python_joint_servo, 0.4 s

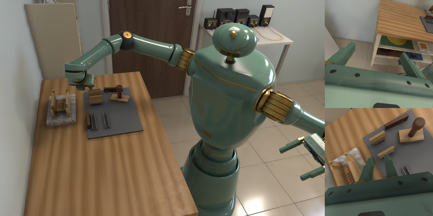R joints 127 42 -131 64 -140 143 89, 517 -492 1008, -43 -44 -79, -71 71 0, 26. L joints -44 30 97 140 -82 93 -62, 254 411 1062, 76 -44 -48, -51 -86 -2, 110. Torso joints 248. Base. Camera 1007 500 1728, -57 -55 -62, -73 69 6
right.servo_j([2.223, 0.739, -2.289, 1.112, -2.442, 2.497, 1.550])
right.gripper.move(0.026)
left.servo_j([-0.772, 0.529, 1.690, 2.436, -1.427, 1.618, -1.086])
left.gripper.move(0.110)
torso.move(0.248)
base.move(0.000, 0.000, 0.000)

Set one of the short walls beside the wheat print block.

right.servo_j([2.223, 0.740, -2.289, 1.113, -2.442, 2.496, 1.549])
left.servo_j([-0.771, 0.527, 1.692, 2.439, -1.426, 1.618, -1.085])
base.move(0.010, 0.031, -0.039)
